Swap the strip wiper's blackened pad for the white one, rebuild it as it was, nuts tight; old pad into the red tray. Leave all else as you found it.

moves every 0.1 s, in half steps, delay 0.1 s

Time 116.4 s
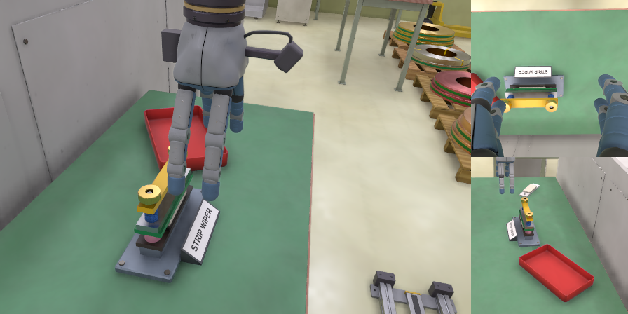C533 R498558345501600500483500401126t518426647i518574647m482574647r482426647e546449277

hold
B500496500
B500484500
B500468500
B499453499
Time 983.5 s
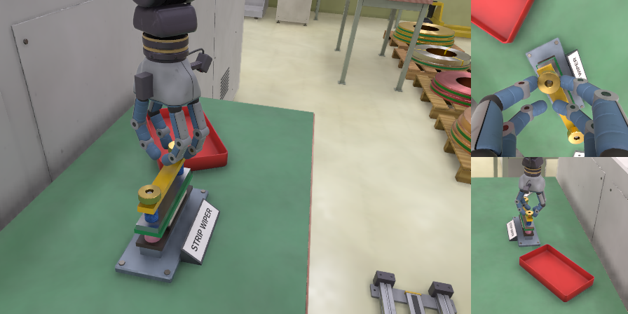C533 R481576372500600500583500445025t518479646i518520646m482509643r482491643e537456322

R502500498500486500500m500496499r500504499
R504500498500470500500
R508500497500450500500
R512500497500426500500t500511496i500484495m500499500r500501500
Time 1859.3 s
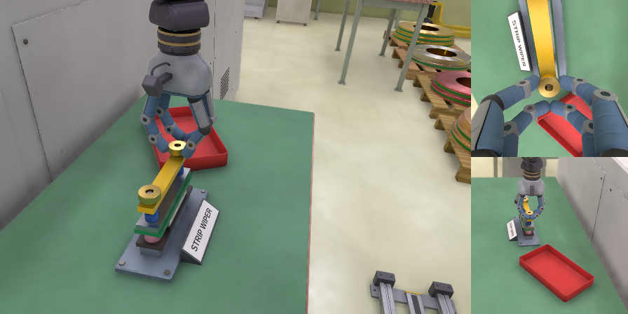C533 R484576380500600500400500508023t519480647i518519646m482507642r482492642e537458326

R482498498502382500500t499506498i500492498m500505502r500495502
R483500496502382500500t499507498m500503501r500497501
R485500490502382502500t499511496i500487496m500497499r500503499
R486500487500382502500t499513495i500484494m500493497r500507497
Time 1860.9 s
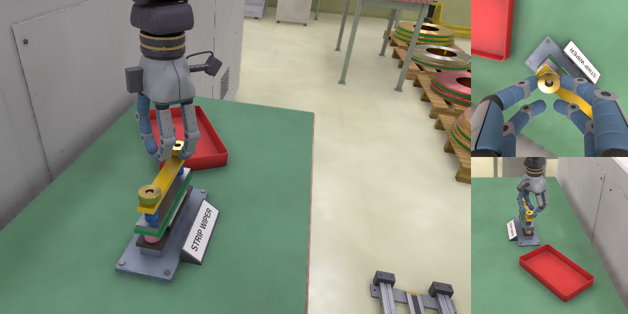C533 R480576373500600500558500418025t518479647i518520647m482513644r482487644e536457322

R498500500500514500500t501500500i500501500
R498500502500528500500t500499500r500501500
R497500506500544500500i500501500m500501500r500499500
R497500510500574500500t500499500i500501500r500498500
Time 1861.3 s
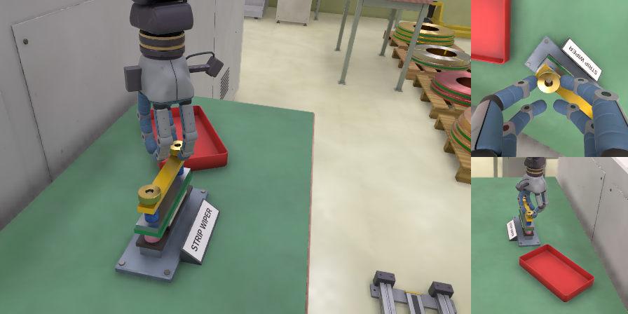C533 R479576374500600500546500411028t519477647i518521647m482512644r482488644e536457323

R498500514500598500500t500498500i500503500m500504500r500496500
R500500516498612500500t500494499i500506500m500510501r500490501
R502500518498616500500t500493499i500506500m500512502r500488502
R506500517500616500500t500496500m500511502r500489502
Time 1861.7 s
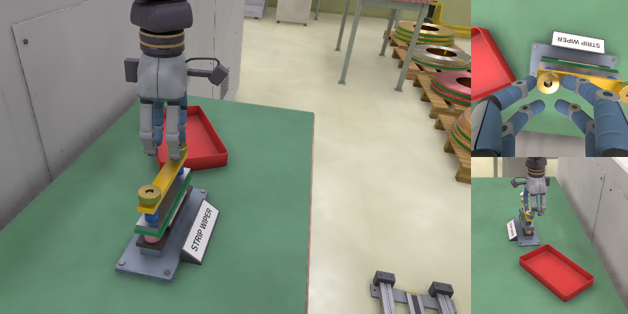C533 R479576377500600500480500402036t519474647i518525647m482518645r482482645e535458324

R510502515500616500500t500499500r500493501
R514502513498616500500t500501500m500504501
R515500510498616500500r500498500
R515500506498616498500
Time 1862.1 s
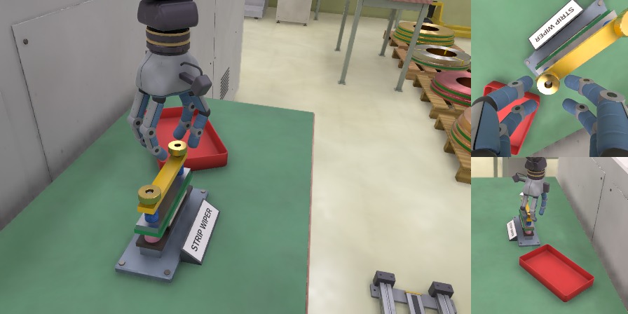C533 R481576380499600500415500448041t519471647i518528647m482527647r482473646e536458326

R517500504500616498500m500501500
R518502500500616500500
R518500496500616500500
R515500492498616500500r500499500
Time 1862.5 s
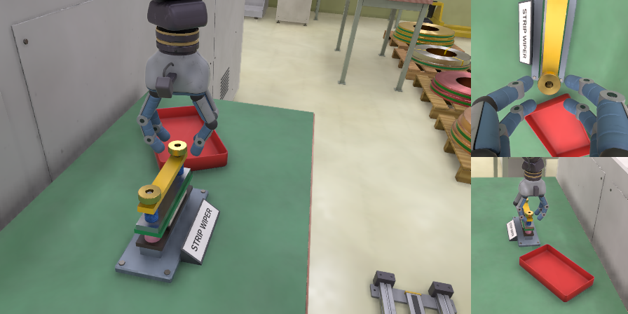C533 R484576380500600500401500516041t519471647i518528647m482528647r482473646e538457325

R513500490498616500500
R511498489500616500500
R509500487500616500500
R506500483498616500500
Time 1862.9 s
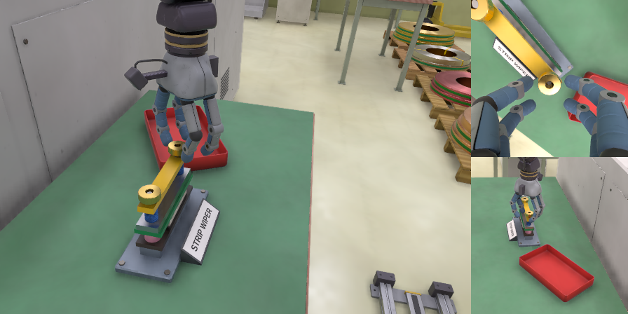C533 R487576378500600500453500588041t519471647i518528647m482528647r482472646e540456324

R504500481498616500500
R498500482498616500500
R496500482500616500500
R492500485500616498500
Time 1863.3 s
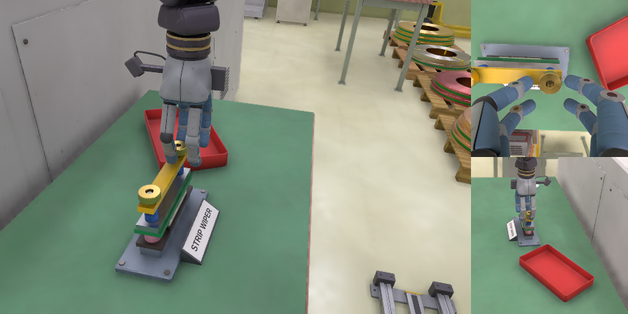C533 R487576374499600500531500595041t519471647i518528647m482528647r482472646e540455322

R488500485498616498500
R485502490498616500500
R485500492500616500500
R483500496500616500500
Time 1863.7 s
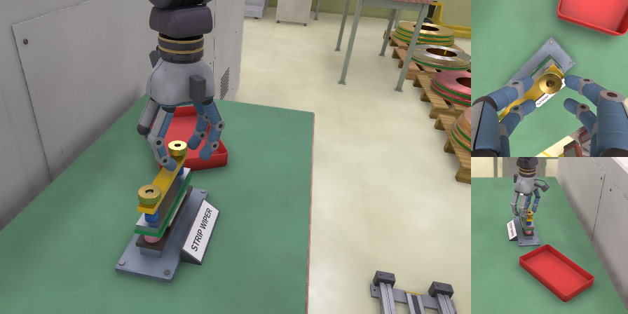C533 R485576372500600500586500552041t519471647i518528647m482528647r482472646e539455321

R482500498498616500500
R482500502498616500500
R484500504500608500500
R490500503500570500500
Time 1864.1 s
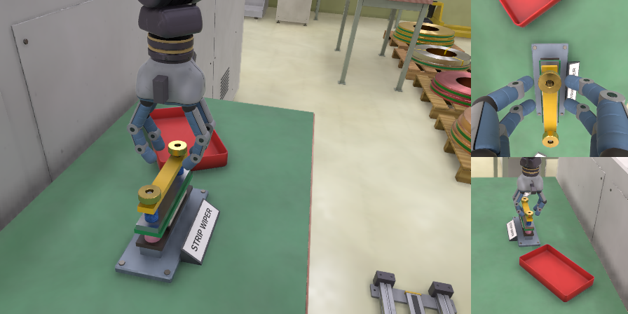C533 R482576372500600500593500464041t519471647i518528647m482528647r482472646e537456321

R496500502500530500500
hold
hold
Rt500502500i500498500m500498500r500501500
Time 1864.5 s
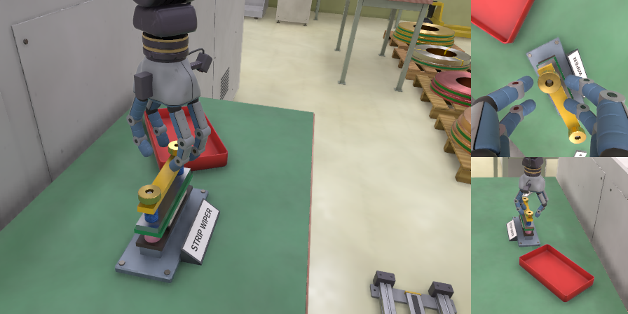C533 R481576372500600500583500444041t519471647i518528647m482528647r482472646e537456322

Rt500505500i500494500m500495500r500505500
Rt500508500r500508500
Rt500505500i500494500m500495500r500504500
Rt500505500i500494500m500495500r500504500
Rt500501500m500495500r500504500
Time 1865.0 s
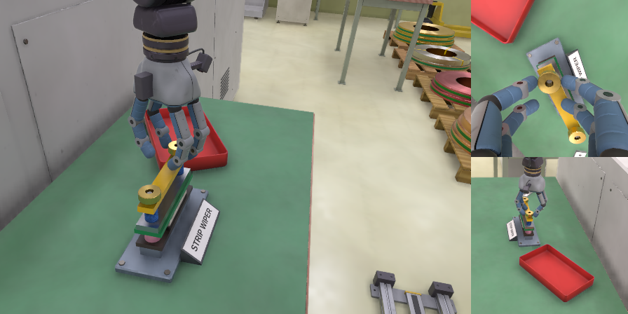C533 R481576372500600500583500444029t519478647i518523647m482523647r482478646e537456322

Rt500504499i500493498m500494498r500506499
Rt500508497i500488495m500490496r500511496
R500500500500498500500t500512495i500483493m500486494r500514494
R502500498500490500500r500511496
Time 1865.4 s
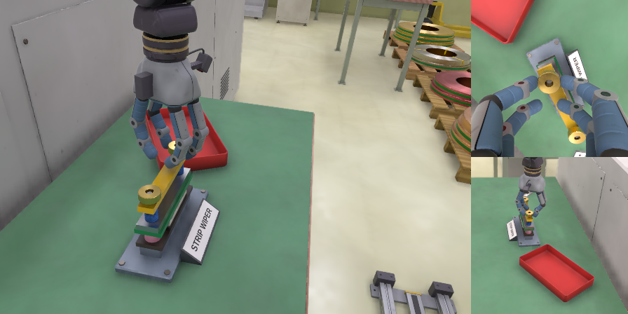C533 R481576372500600500583500445025t519479646i518520647m482514644r482486644e537456322

R504500498500478500500t500513496i500482494r500508498
R506500497500458500500i500483494r500503500
R508500497500438500500m500498500
R514500496500414500500t499512496
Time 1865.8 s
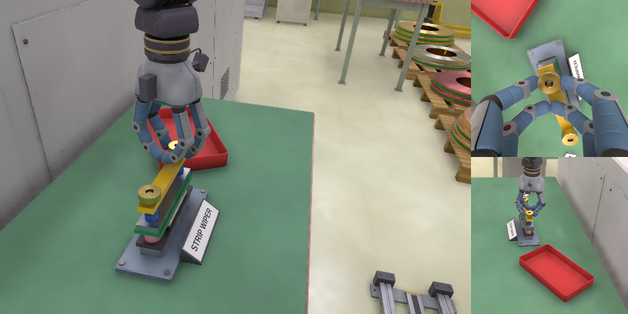C533 R482576372500600500593500463024t519480646i518520646m482507641r482493642e537456321

R516498498502394500500
R518498502502384500500t499511497i500484495m500499500r500501500
R517500506500382500500t499510496i500486495m500501500r500499500
R515500510500382500500t499508497i500487496m500502501r500498501
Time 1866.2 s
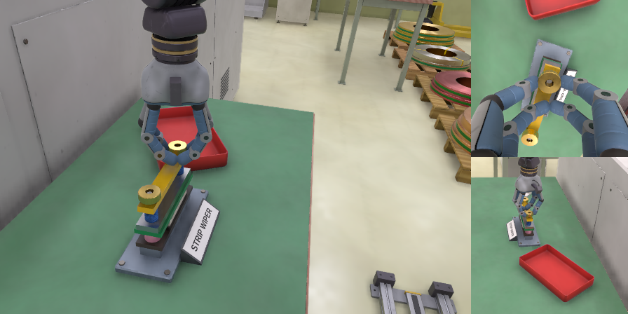C533 R485576372500600500594500534024t519480647i518520647m482507642r482493642e539455321

R514500513500380502500t499508497i500488496m500503501r500497501
R510500515502380502500t500507498i500489497m500503501r500496501
R506500515502380500500r500498501
R504500518502382500500t500509497i500486495m500499499r500501499
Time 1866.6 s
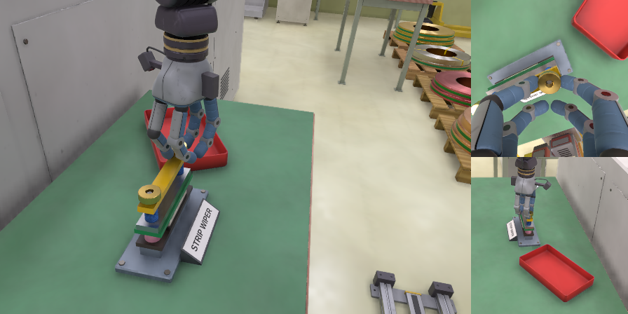C533 R487576374499600500548500588025t519480646i518521647m482509643r482490643e540455322

R500500518500382500500t499509497i500484495m500497499r500503499
R498500516500380500500i500485495
R496500517502380500500t499508497i500487496m500500501r500499500
R492500515502380500500r500499500
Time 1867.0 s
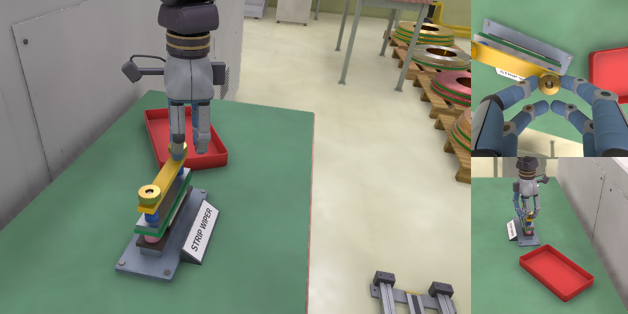C533 R487576378500600500458500591024t519480646i518520647m482508642r482492643e539456324

R489500513502382500500
R485500508500382500500i501488496m500501500
R485498506500380500500i501488496
R482500504502380500500t499509497i501487495m500500499
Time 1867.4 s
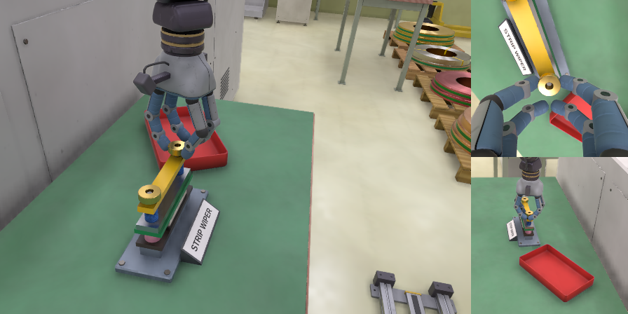C533 R485576380500600500405500531024t519480646i518520647m482509643r482491643e538457326

R482500500502380500500i501486495m500499499r500501500
R482498498502382502500t499510496i501486495m500498499r500502499
R483500494500382500500t499510497i501487496m500499500r500501500
R485498490502380500500t499512496i501484495m500497499r500503499
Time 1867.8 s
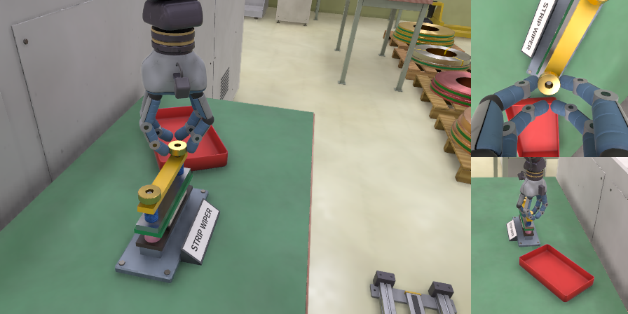C533 R481576379500600500413500451024t519480646i518519646m482508642r482492642e536458325

R484500488502380500500i501484495m500497499r500503499
R492500483500382502500t499511496i501486495m500499500r500501500
R492500485500382502500i501487495
R498500482500380500500t499510497i501488496m500501501r500499501
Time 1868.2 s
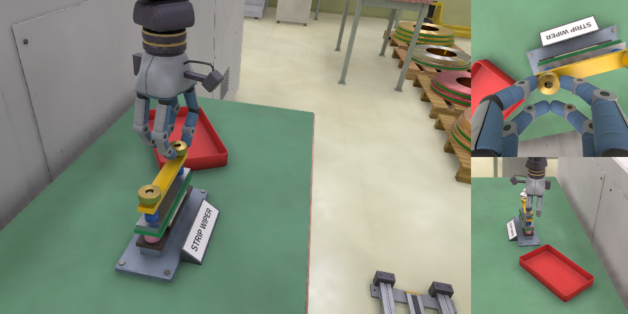C533 R479576377500600500477500403024t519479647i518520647m482507642r482493642e535458324

R500500482502384500500i501488496m500502501r500498501
R502500484500404500500t499508497i501491497m500504501r500496501
R505500489500428500500i501490497m500503501r500497501
R501500494500460500500i501490497
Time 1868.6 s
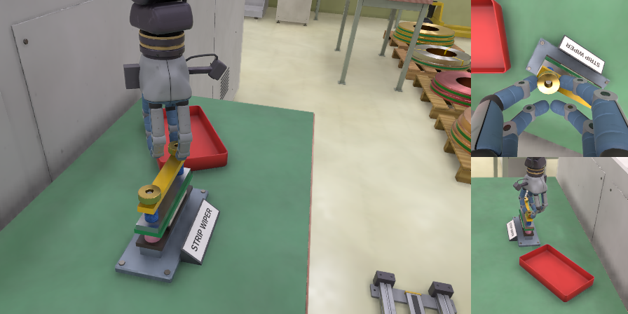C533 R479576374500600500548500412025t519479647i518520646m482510643r482490643e536457323

Rt500510497i501488496m500499499r500501499
Rt500512496i501485495m500495498r500505498
Ri501484495
Rt500509497i501488496m500497499r500503499
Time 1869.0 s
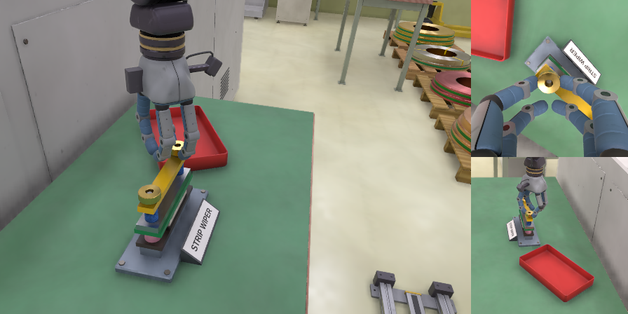C533 R480576373500600500558500418024t519480647i518520646m482509643r482491643e536457322

R500500500500504500500t500503499i500496499m500501500r500499500
R498500502500512500500t500499500i500501500m500503501r500497501
R498500504500528500500m500504501r500496501
R497500506500546500500t500499500i500501500
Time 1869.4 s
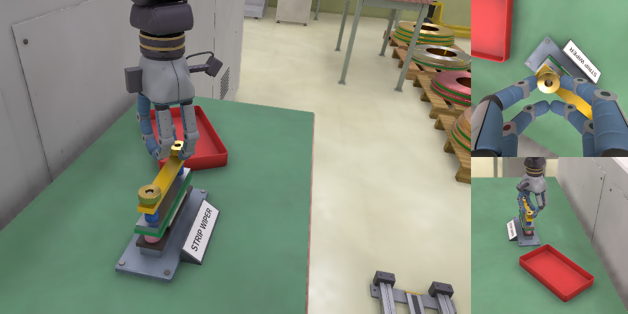C533 R479576373500600500553500415027t519478647i518521647m482509643r482491643e536457323

R497500510500570500500t500499500i500501500m500503501r500497501
R497500512498592500500t500497500i500503500m500504501r500496501
R500500516498604500500t500493500i500507500m500511502r500489502
R502500516500608500500i500506500m500513502r500487502
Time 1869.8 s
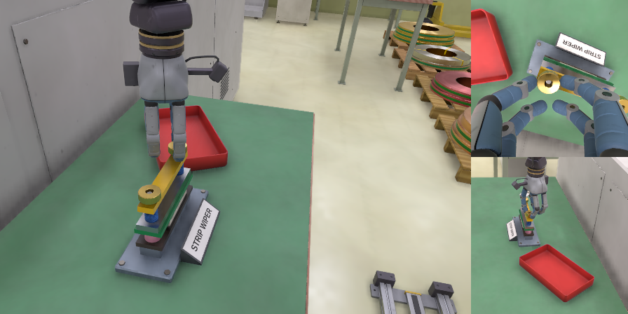C533 R479576376500600500502500400031t519476647i518523647m482513644r482487644e535458324

R504500516500608500500t500497500m500512502r500488502
R508500513500608500500m500508502r500492502
R510502513498608500500t500501500m500505501r500495501
R513500511498606500500
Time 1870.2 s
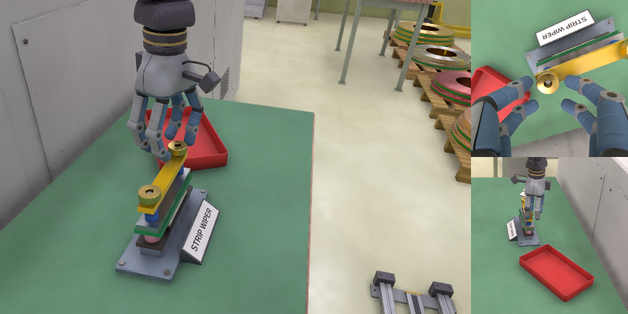C533 R480576378500600500440500420041t519471647i518528647m482525646r482475646e535458325

R515500508498606500500
R517500506500608498500m500501500
R516502502500608498500
R516500500500608500500
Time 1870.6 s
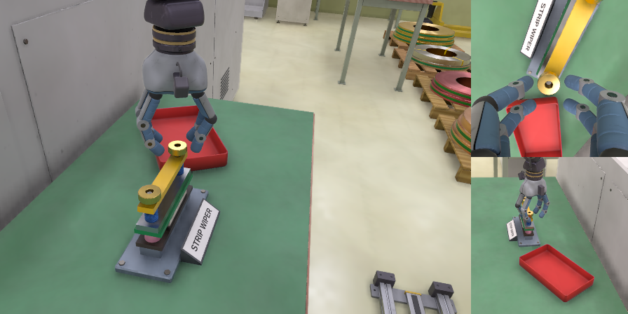C533 R483576380500600500400500491041t519472647i518528647m482528646r482472646e537458326

R516498496500608500500
R513500494498606500500
R513500490498606500500
R511500489500608500500
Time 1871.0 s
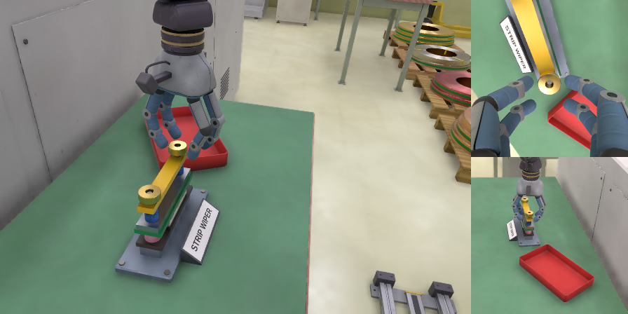C533 R486576379500600500421500562041t519472647i518528647m482528646r482472646e539457325

R508500485500608500500
R506502485498600500500
R503500490498566500500
hold
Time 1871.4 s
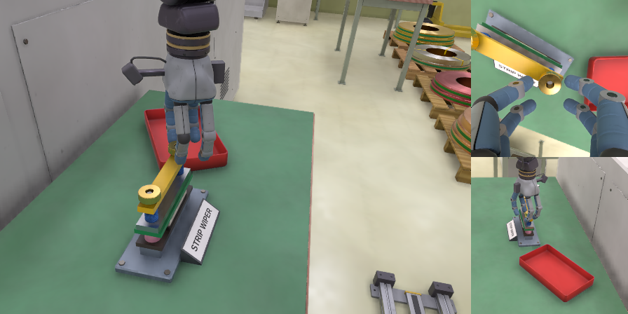C533 R488576377500600500474500597041t519472647i518528647m482528646r482472646e540455323

hold
hold
Rt500503500i500498500m500499500r500501500
Rt500506500i500494500m500495500r500505500
Rm500492500
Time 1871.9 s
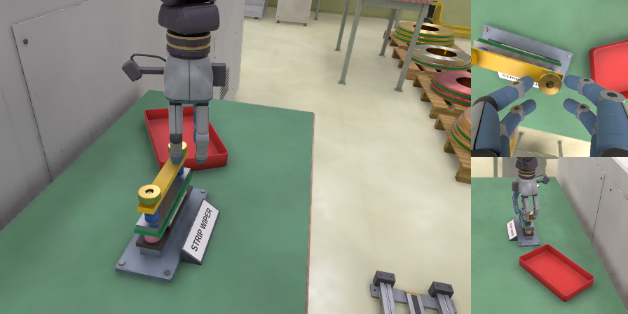C533 R488576376500600500486500599038t519473647i518528647m482527646r482473646e540455323

Rt500506500i500494500m500496500
Rt500505500i500494500m500496500r500504500
Ri500498499m500496500r500504500
Rt500501499i500500499r500504500
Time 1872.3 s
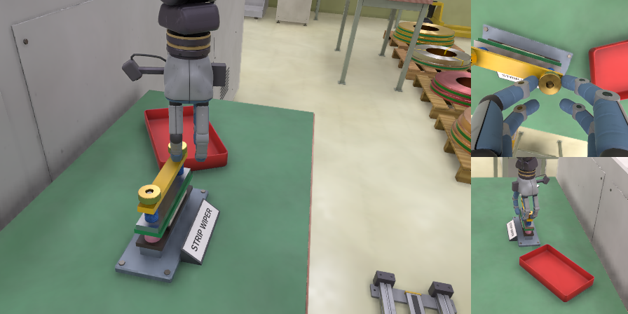C533 R488576376500600500486500599027t519479647i518522647m482522646r482477646e540455323

Rt500505498i500493498m500496499r500504499
Rt500509497i500486496m500491497r500509497
Rt500513495i500480493m500486494r500514494
Rr500512495
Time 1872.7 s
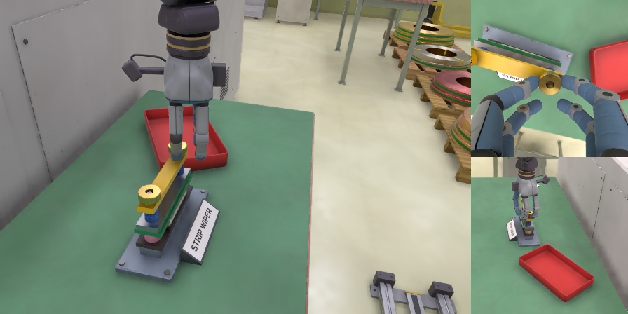C533 R488576376500600500486500599024t519481646i518521647m482514645r482485645e540455323

R500500502500492500500t500513496i500481494m500492497r500508497
R500500504500478500500m500497500r500503500
R499498506502458500500t500512496i500482494m500499500r500501500
R497500508502438500500t499511497i500484495m500501501r500499501
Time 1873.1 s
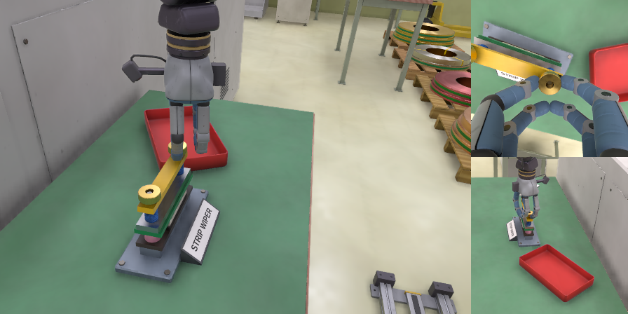C533 R488576377500600500476500597024t519481647i518521647m482506642r482493642e540456323

R493500511500416500500t499508497i500487496m500504501r500496501
R493500513500400500500t499506498i500490497m500506502r500494502
R491500513500392500500t499505498i500492498m500507502r500493502
R487500512502390500500t499505498i500494498m500507502r500493502
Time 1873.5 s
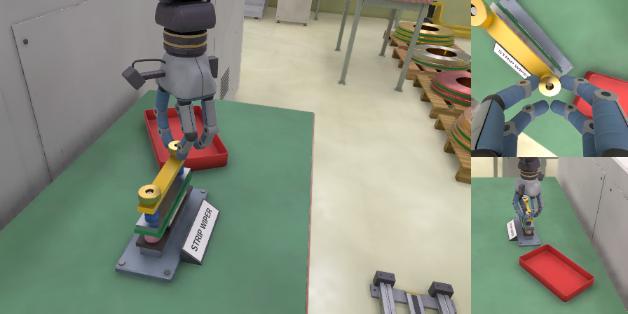C533 R486576379500600500425500567024t519481647i518521647m482510643r482489643e539457325

R485500508502390500500i500493498
R482500504502388502500t499508497i501490497m500499500r500501500
R482500500500388500500t499511496i501486495m500493498r500507498
R482498500500390500500t499513495i501483494m500490496r500510496
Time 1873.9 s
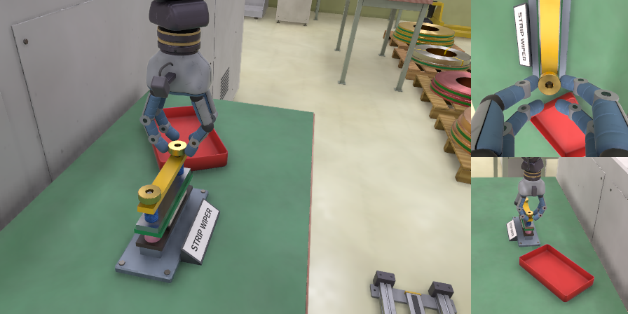C533 R484576380500600500400500505024t519480647i518521647m482515645r482484645e537458325

R483500496500390500500t499514495i501482494m500491497r500509497
R485500492502390502500i501483494m500495498r500505498
R485498492502390502500t499512496i501486495m500500501r500500501
R488500487502390502500t499510497i501488496m500502501r500498501
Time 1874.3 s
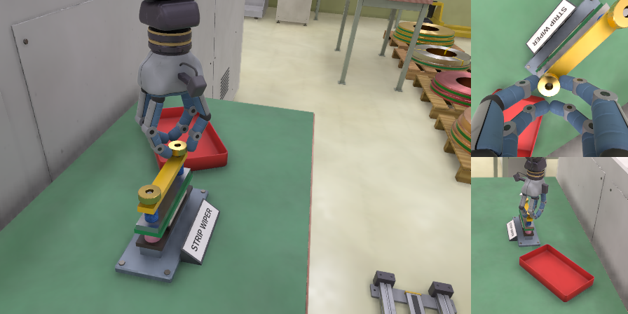C533 R480576379500600500431500428024t519480647i518520647m482507642r482493642e535458325

R490500485500390502500t499509497i501490497m500504502r500496502
R492500483500388500500t499508498i501491498m500505502r500495502
R498500482500388500500t499507498i501494498m500507502r500493502
R500500482502392502500i501494498
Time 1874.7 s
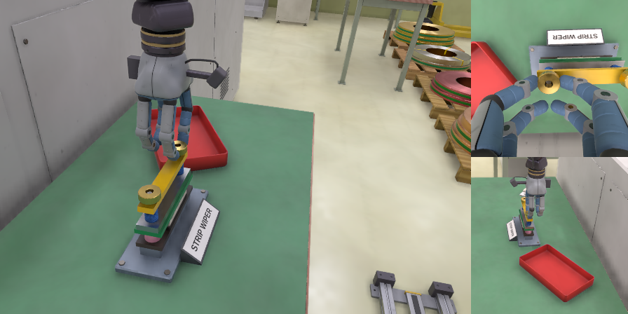C533 R479576376500600500501500400025t519479647i518520647m482511644r482489644e535458324

R504500485502410500500i501494498
R505500489500432500500t499508498i501491498m500499500r500501500
R501500494500460500500t499512496i501487496m500494498r500506498
Rt500513495i501485495m500493497r500507497
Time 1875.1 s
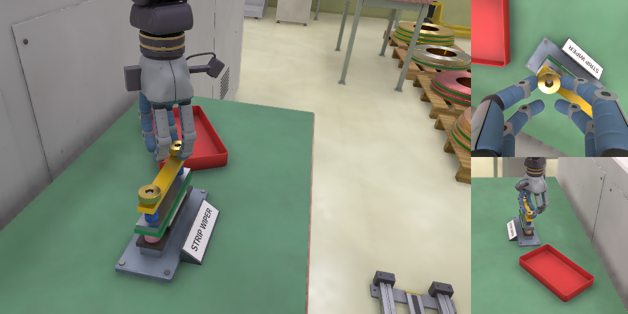C533 R479576373500600500556500417025t519480647i518520647m482514645r482485645e536457322

Rt500511496i501487496m500495498r500505498
Rt499509496i501489496m500501500r500499500
R500500498500502500500t499507498i501492498m500502501r500498501
R500500500500506500500t500502499i500497499m500501500r500499500
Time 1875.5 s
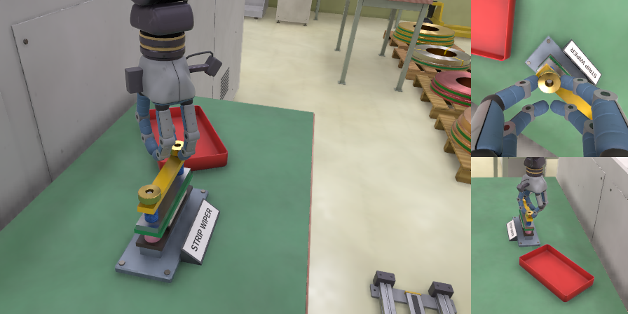C533 R480576373500600500558500419024t519480647i518520647m482509643r482490643e536457322

R500498500500514500500t501500500i500501500
R498500504500528500500
R497500506498544500500t500500499i500501500m500501500r500499500
R497500510498574500500t500500499i500501500m500502500r500498500
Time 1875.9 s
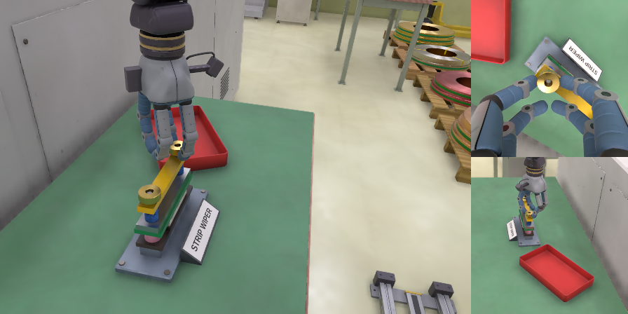C533 R479576374500600500546500411027t519478647i518522647m482510643r482490643e536457323

R498500514500600500500t500498500i500503500m500504501r500496501
R500500516500612500500t499494500i500506500m500511502r500490502
R502500518498614500500t499492500i500506500m500514503r500487503
R506500517498616500500t499495500m500513503r500488503
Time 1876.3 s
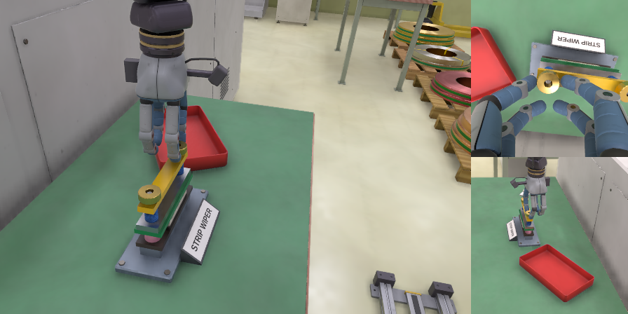C533 R479576377500600500480500402035t519474647i518525647m482516644r482484644e535458324

R510502515498616498500t500499500m500509502r500491502
R514500513500616498500
R515500510500616500500
R515500506500616500500
